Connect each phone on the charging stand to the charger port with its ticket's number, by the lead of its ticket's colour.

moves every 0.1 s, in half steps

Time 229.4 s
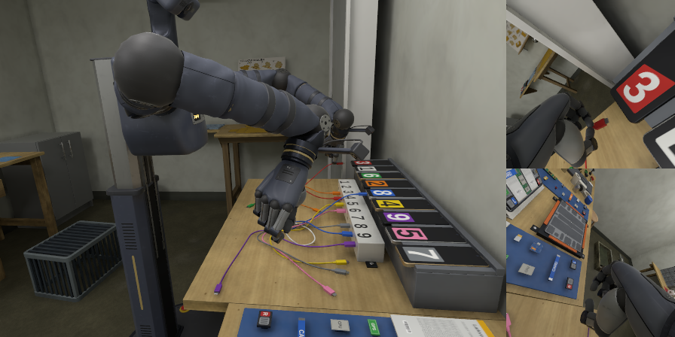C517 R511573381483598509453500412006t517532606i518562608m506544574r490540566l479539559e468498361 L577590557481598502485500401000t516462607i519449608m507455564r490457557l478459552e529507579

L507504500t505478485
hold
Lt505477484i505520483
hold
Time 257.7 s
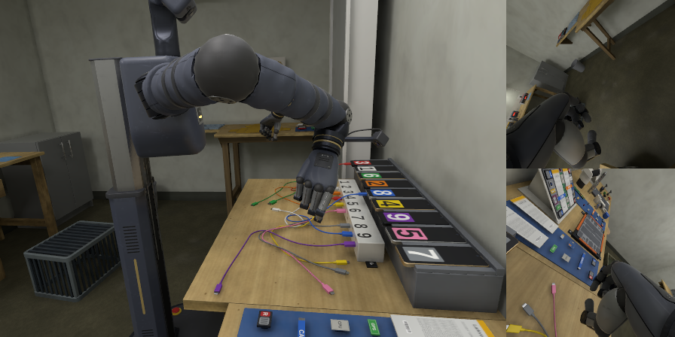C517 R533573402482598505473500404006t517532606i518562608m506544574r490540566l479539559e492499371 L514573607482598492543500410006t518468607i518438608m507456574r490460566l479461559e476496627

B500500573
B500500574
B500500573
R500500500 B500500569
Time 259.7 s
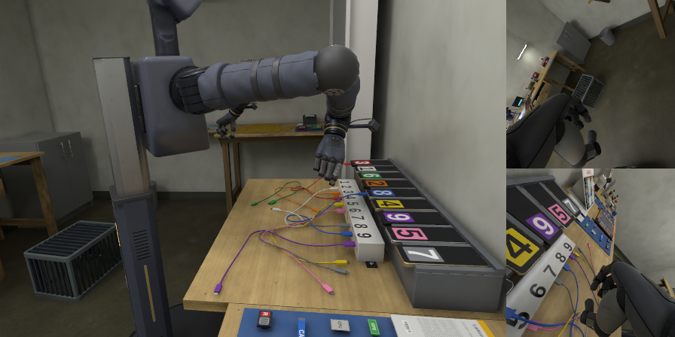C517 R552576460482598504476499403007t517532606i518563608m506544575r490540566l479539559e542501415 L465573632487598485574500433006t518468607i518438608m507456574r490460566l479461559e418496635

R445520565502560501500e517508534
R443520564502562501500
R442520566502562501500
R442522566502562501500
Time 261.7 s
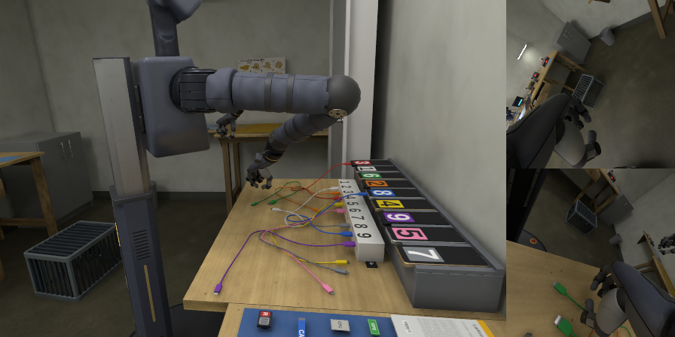C517 R504598519511598515422500562007t517532606i518563608m506544575r490540566l479539559e550515436 L465573632487598485574500433006t518468607i518438608m507456574r490460566l479461559e418496635

hold
hold
R493510491500508500500t500499500e493524480
R490522482500516500500e484550460
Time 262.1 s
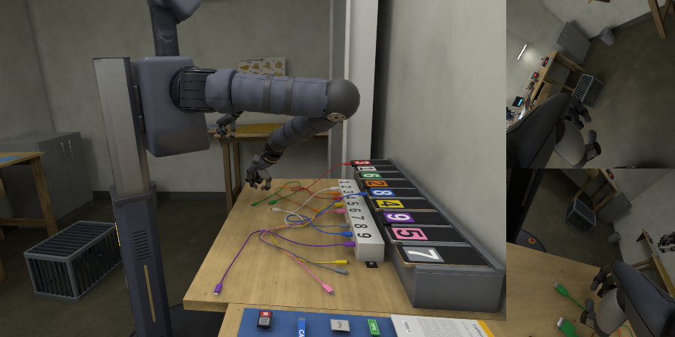C517 R503600518512598514424500565007t517531606i518563608m506544575r490540566l479539559e549517434 L465573632487598485574500433006t518468607i518438608m507456574r490460566l479461559e418496635

R489534479500520500500e477566453
R489542479500522500500e470570452
R492536486500516500500e475554468
R498526496e486532485
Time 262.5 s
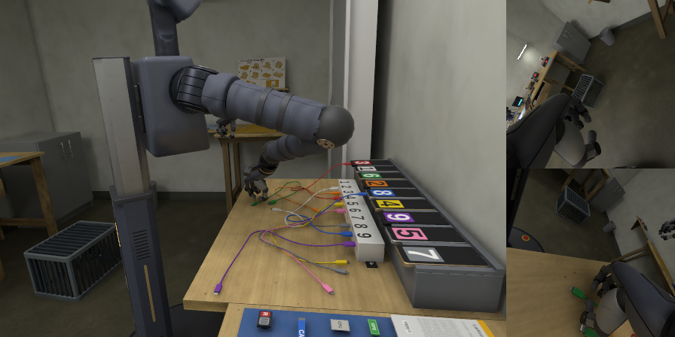C517 R501607514513598512433500574008t517531606i518563608m506544575r490540566l479539559e543530425 L465573632487598485574500433006t518468607i518438608m507456574r490460566l479461559e418496635

R500520500e491522492
R500516500e491518495
R500508500
hold
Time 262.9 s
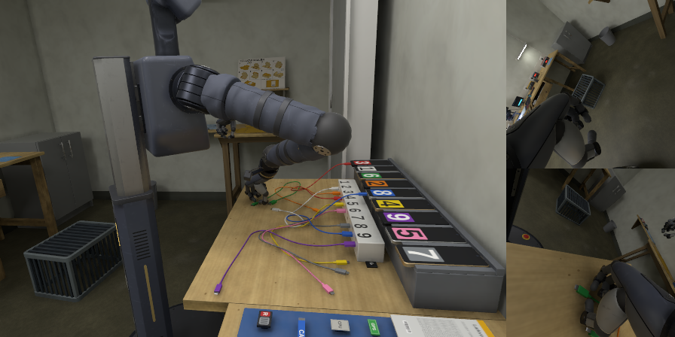C517 R501610514514598513433500574008t517531606i518563608m506544575r490540566l479539559e542534424 L465573632487598485574500433006t518468607i518438608m507456574r490460566l479461559e418496635

R500500500
Rt500504500i500496500
Ri500495500
Rt500504500i501495500
Ri501495500
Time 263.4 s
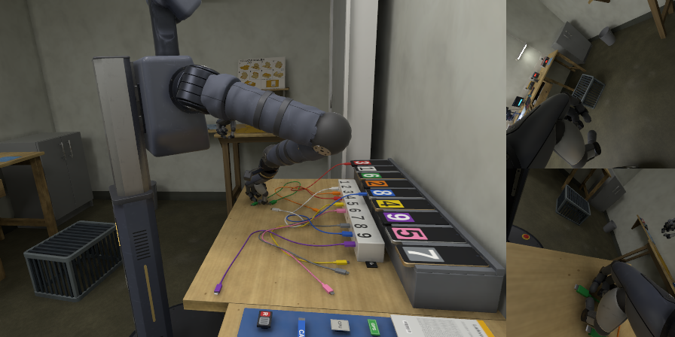C517 R501610514514598513433500574002t517534606i518559608m506544575r490540566l479539559e542534424 L465573632487598485574500433006t518468607i518438608m507456574r490460566l479461559e418496635

Rt500502500i501495500
Rt500502500i500495500
Rt500502500i500495500
Rt500503500
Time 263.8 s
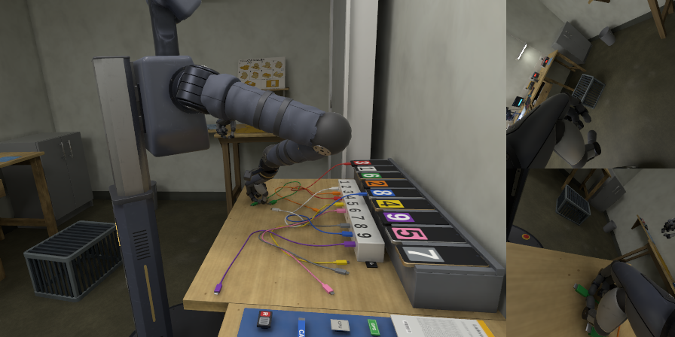C517 R501610514514598513433500574000t517537606i519553608m506544575r490540566l479539559e542534424 L465573632487598485574500433006t518468607i518438608m507456574r490460566l479461559e418496635

Rt500503500i500499500
Rt501504498i501495497m500500499
Rm500500498r500500499l500500499
Rm500500498r500500498
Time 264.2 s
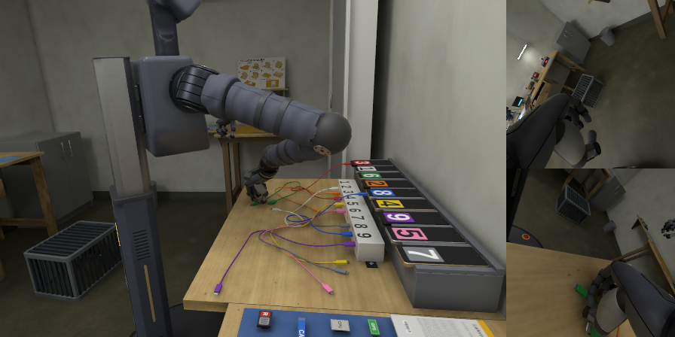C517 R501610514514598513433500574000t517538606i519552608m507544574r490540566l479539559e542534424 L465573632487598485574500433006t518468607i518438608m507456574r490460566l479461559e418496635

Rt500504498i501494497m500500498l500500498
Rt500505497i501494496m500500498r500500498
Rt501506497i502493496m500500497r500501498l500500498
Rt501507496m500500497r500501498l500501498
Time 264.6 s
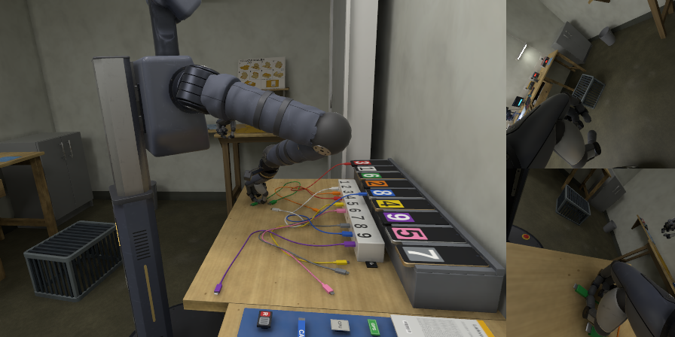C517 R501610514514598513433500574000t517538606i520551608m507544571r490541563l478540557e542534424 L465573632487598485574500433006t518468607i518438608m507456574r490460566l479461559e418496635

Ri501492495m500500497r500501498l501501498
Rt501508496r500500498l501501498
Rt501509495i499492494m500500498r500500498
hold
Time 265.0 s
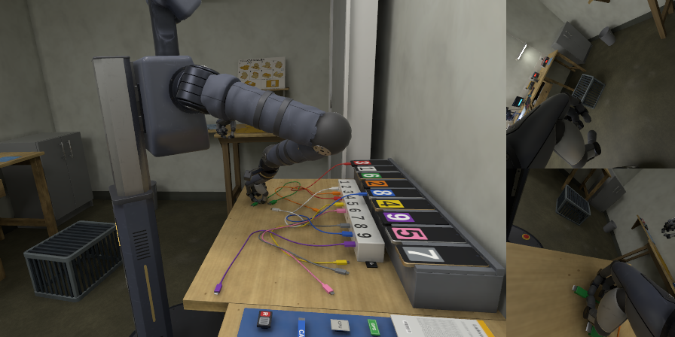C517 R501610514514598513433500574000t516538606i519551608m507544567r490541560l479541554e542534424 L465573632487598485574500433006t518468607i518438608m507456574r490460566l479461559e418496635

Rt502510495i502490494m500500498r500501498l500500499
Rt502511494i502490493l500500498
hold
R500496500t503512493i503489492m500501498r500501498
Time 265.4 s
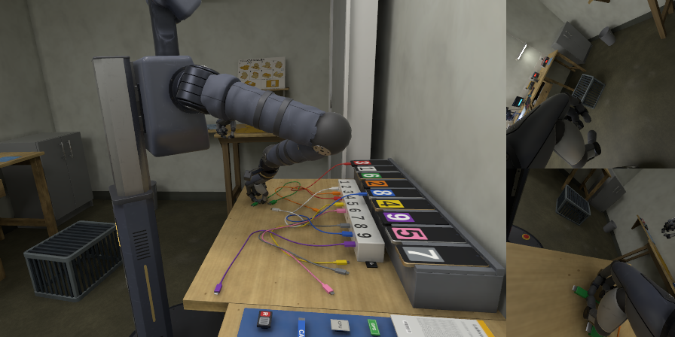C517 R501610514514598513433500574000t516538606i519551608m507544566r490542558l479541553e542534424 L465573632487598485574500433006t518468607i518438608m507456574r490460566l479461559e418496635

R500482500e497500493
R500464500501498498500t503514492i503488491l500501499e495498485
R504446500501492498500
R512438500500484500500
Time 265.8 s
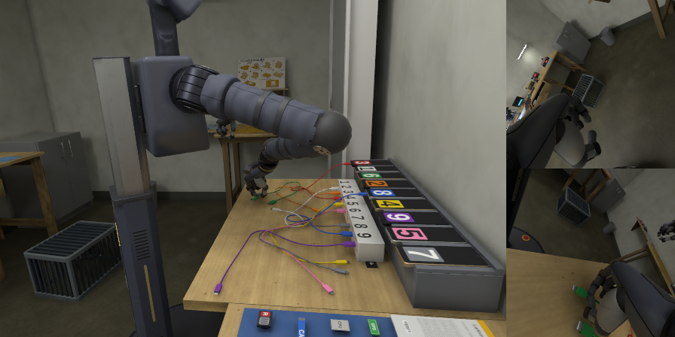C517 R501603514514598513431500573000t516538606i519551608m507545564r490543557l478542552e542532422 L465573632487598485574500433006t518468607i518438608m507456574r490460566l479461559e418496635

R521454503498470499500
R528476503498458499500
R536486505500450500500i503487491m500500499r499500499
R539486505500446500500t503515491i503486490
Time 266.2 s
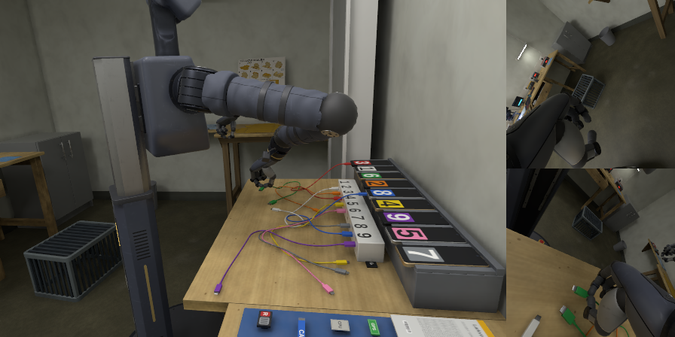C517 R507596515510598516413501550000t516538606i519551608m507545564r490543557l478542551e545523426 L465573632487598485574500433006t518468607i518438608m507456574r490460566l479461559e418496635

R538484506500442500500t503514492i503487491
R536486505499442502500t504516490i504485489
R538486506499442502500t504519488i504483487
R538486506500442500500i504482486
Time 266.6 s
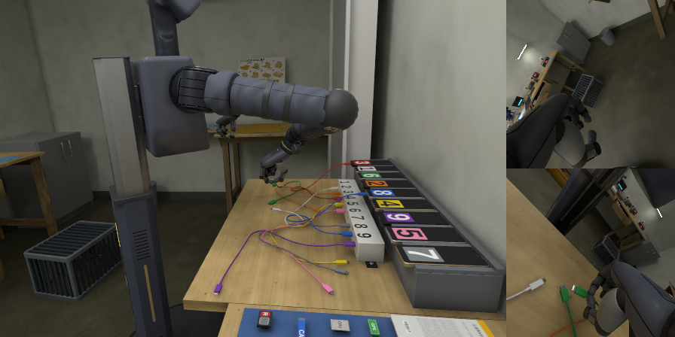C517 R515593516502598519400500509000t516538606i519551608m507545563r490543556l478542551e548522434 L465573632487598485574500433006t518468607i518438608m507456574r490460566l479461559e418496635

R541488506500444500500t504520487
R542490504500444500500t504521486i504481484
R546490504500444500500m500500501
R554490504500444500500t505522485i505480483r500500501
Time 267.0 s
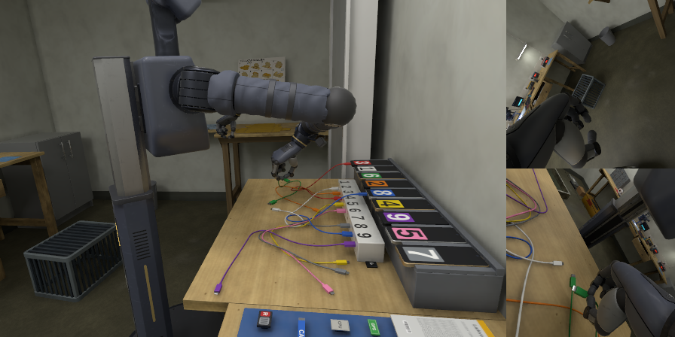C517 R524590517493598518406500467000t516538607i519551608m507545563r490543556l478542551e550522446 L465573632487598485574500433006t518468607i518438608m507456574r490460566l479461559e418496635

R562494502500444500500e506480560
R567498501499444497500t505523484i505479482e505474559
R570498500499446497500
R571498498500446500500
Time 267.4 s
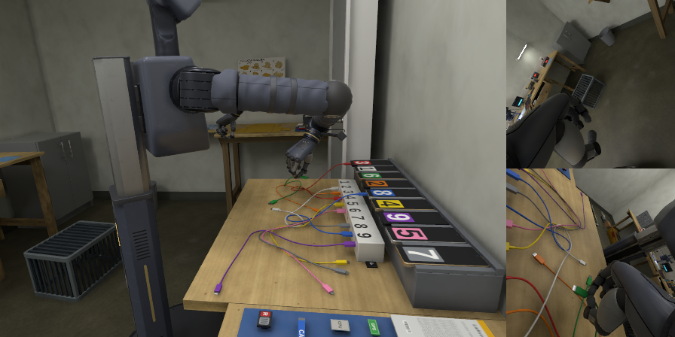C517 R538589517486598514427500431000t516538607i519551608m507545564r490543557l478542551e551518458 L465573632487598485574500433006t518468607i518438608m507456574r490460566l479461559e418496635

R572500496500446500500t505524482i505478480
R574500497499446497500e496478549
R573500499499448497500t506525481i506477479e495464548
R571500498499450497500e494472545
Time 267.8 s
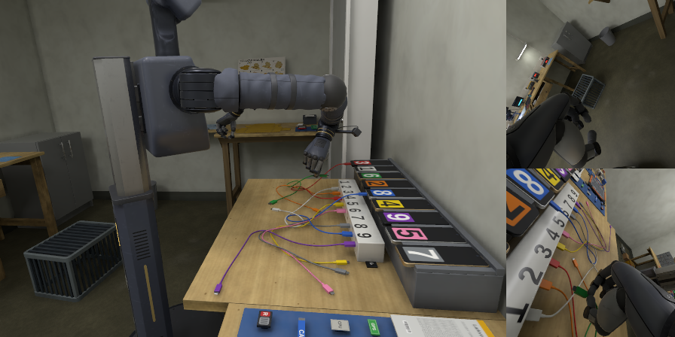C517 R554589517481598508460500408000t516538607i519551609m507545564r490543557l478542551e550514468 L465573632487598485574500433006t518468607i518438608m507456574r490460566l479461559e418496635

R569502497501456498500t506526480i506477478r500500499e494486534
R568506496501466498500
R557510494501482498500t506527479i507476477m500500499
R544512493501492498500
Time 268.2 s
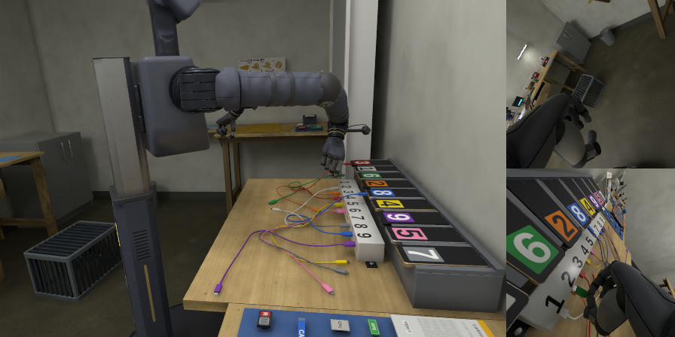C517 R568590516480598503484500401000t516538607i519551609m507545564r490543556l478542551e549513474 L465573632487598485574500433006t518468607i518438608m507456574r490460566l479461559e418496635

R524508496t505526480i506476478r500501499
Rt505522484i505479482m500500498r500501498l500501499
Rt504518488i504482486l500501498
Rt503514491i503486489m500501498
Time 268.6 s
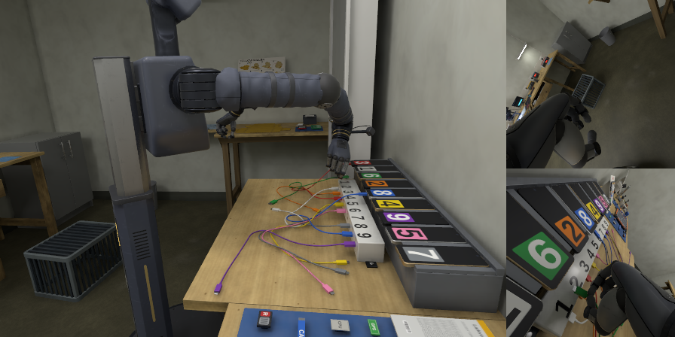C517 R571591515481598503485500401000t516538607i519551609m507545562r490543555l478543550e549513475 L465573632487598485574500433006t518468607i518438608m507456574r490460566l479461559e418496635

R503500499500502500500m500501500
R508500495499512502500m500500501l500499501
R513498494499520506500
R523498493499518506500
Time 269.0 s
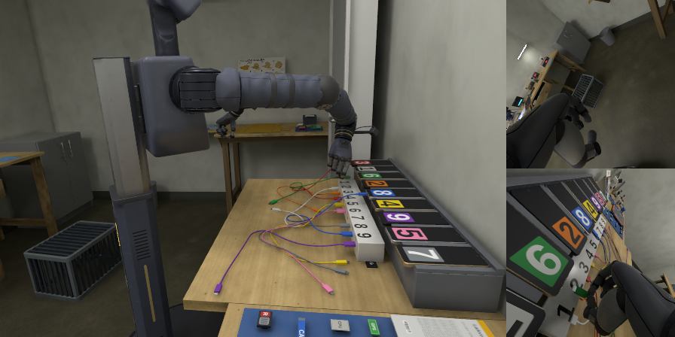C517 R573590514479598504477499403000t516538607i519551609m507545562r490543555l477542550e549515476 L465573632487598485574500433006t518468607i518438608m507456574r490460566l479461559e418496635

R526500492500514504500
R520500493
R515498498500502500500
R511498497
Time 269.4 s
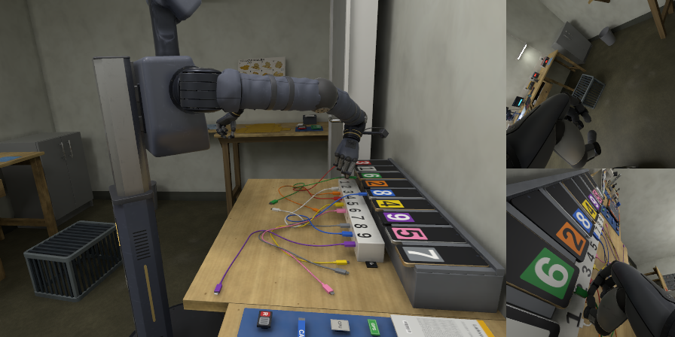C517 R577590514477597506471499404000t516538607i519551609m507545562r490543555l477542550e548517479 L465573632487598485574500433006t518468607i518438608m507456574r490460566l479461559e418496635

R512500496t503516490i503485488r500500501
Rt504519488i504483486
R512502496t505521486i505480484
Rt505523483i505478481l501500500
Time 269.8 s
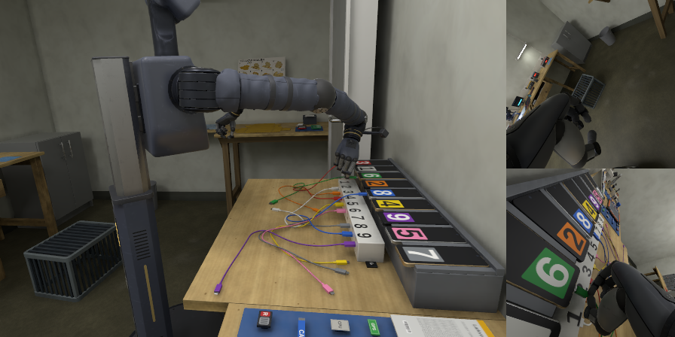C517 R577590514477597506471499404000t515539607i519551609m507545562r490543556l477542551e547517480 L465573632487598485574500433006t518468607i518438608m507456574r490460566l479461559e418496635

Rt506525481i506476478
R510500494t507527478i507475475
R502500497
R495500497
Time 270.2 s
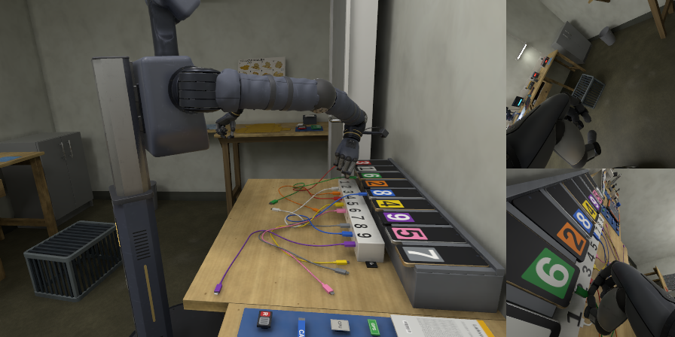C517 R577590514477597505471499404000t516539607i519551609m507545562r490543556l478542551e547517479 L465573632487598485574500433006t518468607i518438608m507456574r490460566l479461559e418496635

R494498499
R497494501t506524481i506477479
R502494501t505520485i505480483m500500499r500501498l500501499
R507498500t504517489i504484487
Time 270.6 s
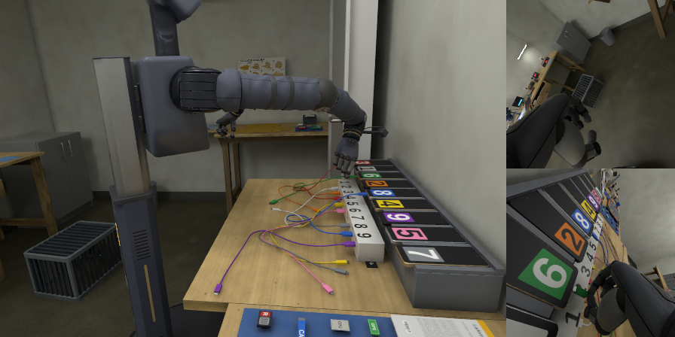C517 R577590513477597506471499404000t516539607i519551609m507545562r490544555l478542550e548516478 L465573632487598485574500433006t518468607i518438608m507456574r490460566l479461559e418496635

R513500498t503515491i503485489r500500499
R513500498t504516490i504484488r500500501
R511500497t504519487i504482485m500500501l501499501
Rt505521485i505480483r500500501
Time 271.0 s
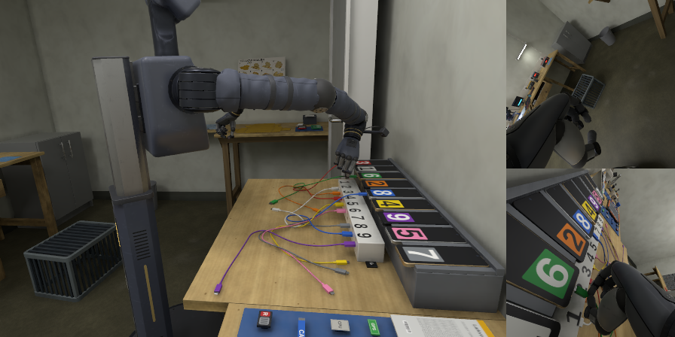C517 R577589514477597506471499404000t515539607i519551609m507545561r490544555l478542550e547517480 L465573632487598485574500433006t518468607i518438608m507456574r490460566l479461559e418496635

Rt506523482i506478480
Rt506525480i506476477
Rt507527478i507474475
R514500497
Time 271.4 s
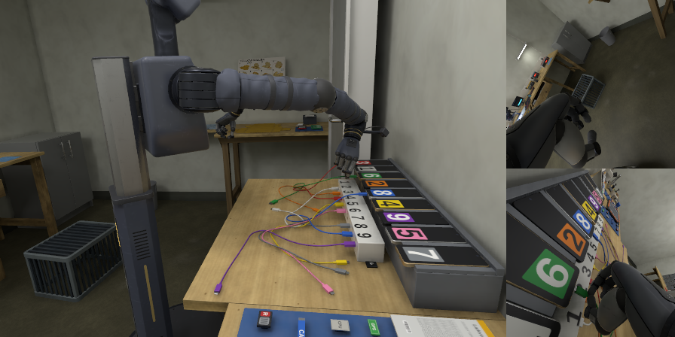C517 R577590514477597505471499404000t515539607i519551609m507545562r490544556l478542550e547517480 L465573632487598485574500433006t518468607i518438608m507456574r490460566l479461559e418496635

R517500494t507527477
R522502494t507527477i507474474
R522502494
R522502494
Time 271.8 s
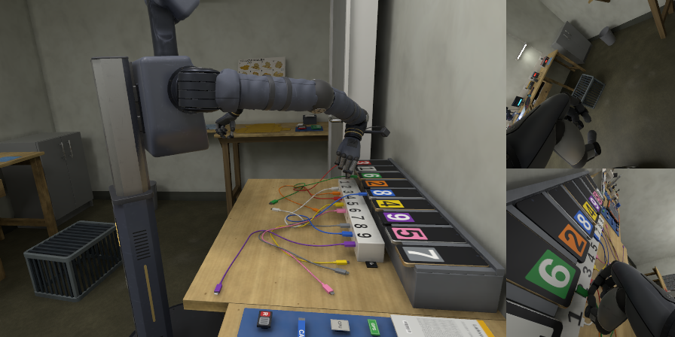C517 R578589514477597505472499404000t515540608i519552610m507545562r490544556l478542550e547518481 L464573632487598485574500433006t518468607i518438608m507456574r490460566l479461559e418496635

hold
R516502493
hold
hold
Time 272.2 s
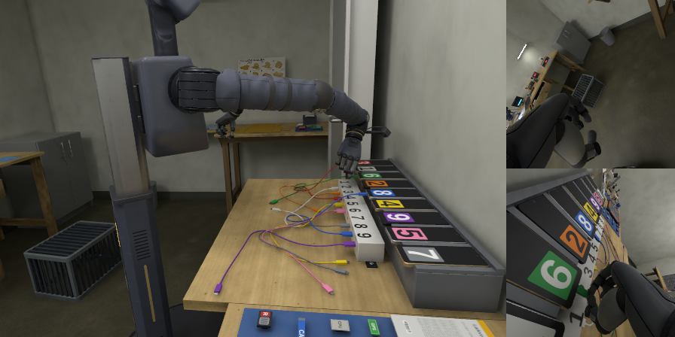C517 R579590514477597505472499404000t515540608i519552610m507545562r490544556l478542550e547518481 L465573632487598485574500433006t518468607i518438608m507456574r490460566l479461559e418496635

R504500498t507526478i507473475m500500501
R494500499t505520485i505480482m500499503r500498502l500499501
R491500499499500502500t503505494i501496493m500497505r500499504l501499503
R490498501t502493500i499509498m499500507r500498508l501498507
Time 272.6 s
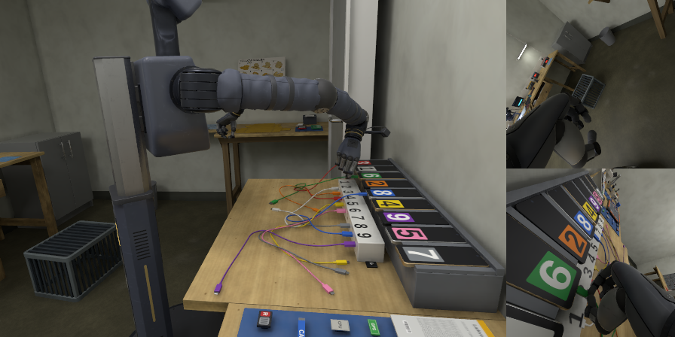C517 R579590513478597505471499404000t515540607i519552609m507544564r490542557l478541551e547517480 L465573632487598485574500433006t518468607i518438608m507456574r490460566l479461559e418496635

Rt502491501i499511499m499500505r500499505l500499505
R495494501t501495501i499507501m500500503
R493484500500494496500t500496500i499504501m500500502r500500502l500500502
R486472496500492493500t500498499m500500502
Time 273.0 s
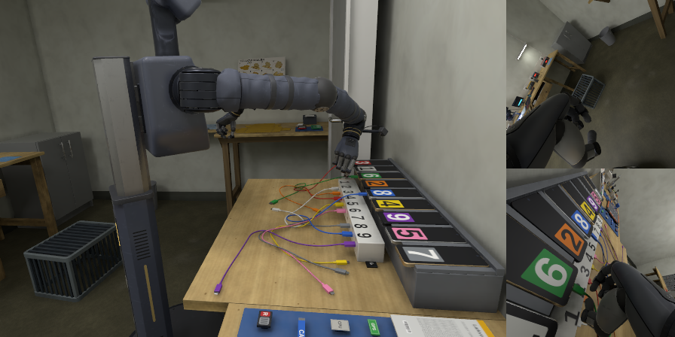C517 R577588514478597504473498404005t518533607i518562608m506544571r490541563l478540557e548515478 L465573632487598485574500433006t518468607i518438608m507456574r490460566l479461559e418496635

R466476487500506493500i500501500m500500502r500500502
R442492477500522496500m500500502r500499501l500500501
R424512466501536498500m500500502r500499501
R414524460500548500500m500500502e510500417
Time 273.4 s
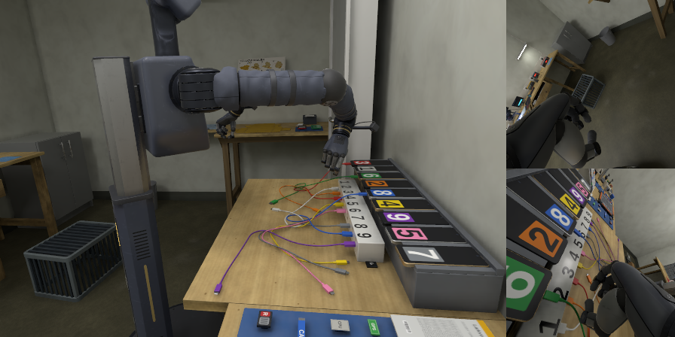C517 R565586510483598507460500408007t517531606i518563608m506544573r490540565l478539559e551511465 L465573632487598485574500433006t518468607i518438608m507456574r490460566l479461559e418496635

R407532456501554503500
R407534456501554503500
R420530462499546502500
R436524471499538502500
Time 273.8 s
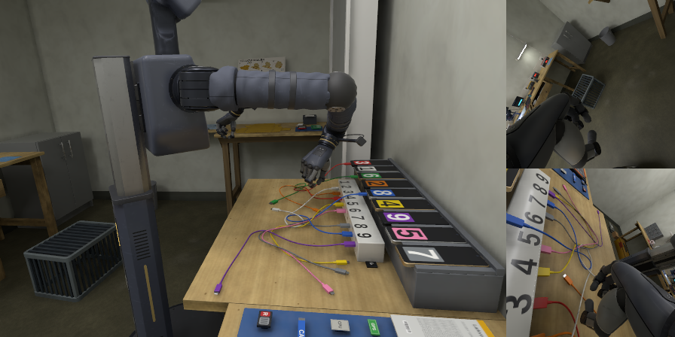C517 R547593501487598512429500429007t517531606i518563608m506543574r490540566l478540559e551513447 L465573632487598485574500433006t518468607i518438608m507456574r490460566l479461559e418496635

R459528483501530503500
R482530491502522501500
R495520497
hold
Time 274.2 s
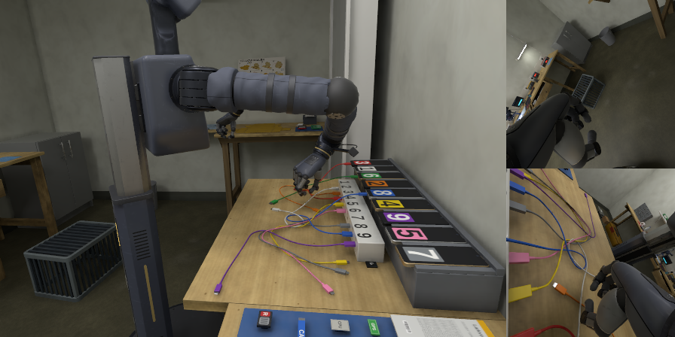C517 R541598499489598515419500442007t517531606i518563608m506543574r490540566l478540559e550516441 L465573632487598485574500433006t518468607i518438608m507456574r490460566l479461559e418496635

hold
hold
R504510493500506500500
R511522486499510502500
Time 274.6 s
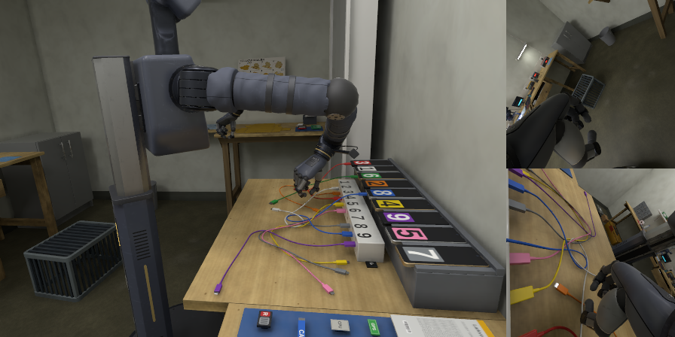C517 R542600498489598515417500444007t517531606i518563608m506543574r490540566l478540559e550517441 L465573632487598485574500433006t518468607i518438608m507456574r490460566l479461559e418496635

R514536480499512502500
R513544482502512501500
R509536489
R504522498500502500500
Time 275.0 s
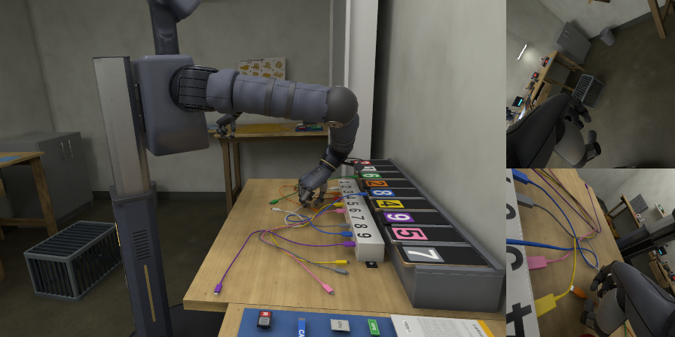C517 R544608495489598516414499450007t517531606i518563608m506543574r490540566l478540559e549521439 L465573632487598485574500433006t518468607i518438608m507456574r490460566l479461559e418496635

R499516502
R500514500
R500508500
hold
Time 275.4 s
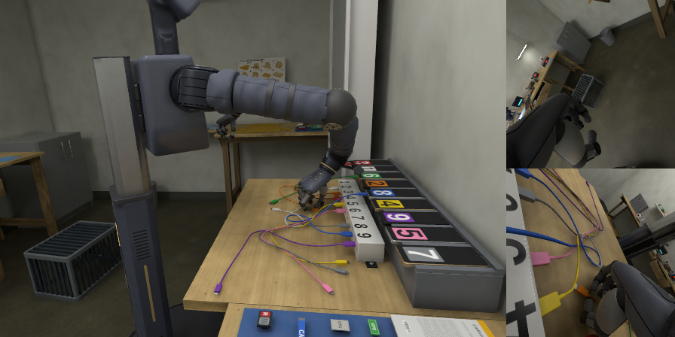C517 R544610495489598516413499450007t517531606i518563608m506543574r490540566l478540559e549523440 L465573632487598485574500433006t518468607i518438608m507456574r490460566l479461559e418496635

hold
Rt500504500i500496500
Rt500505500i500495500
Ri501495500
Ri501495500
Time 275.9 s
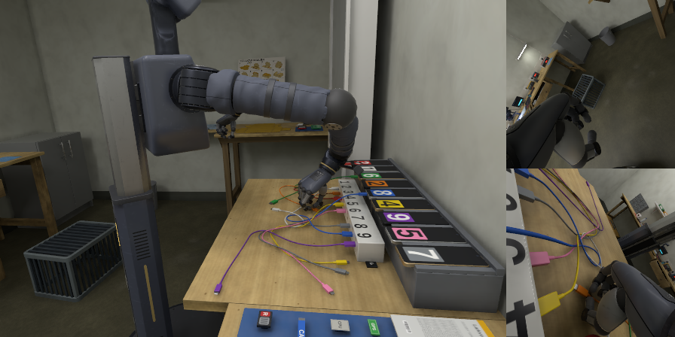C517 R544610495489598516413499450000t517535606i518558608m506543574r490540566l478540559e549523440 L465573632487598485574500433006t518468607i518438608m507456574r490460566l479461559e418496635

Rt500501500i501495500
Rt500501500i500495500
Rt500502500i500496500
Rt500503500
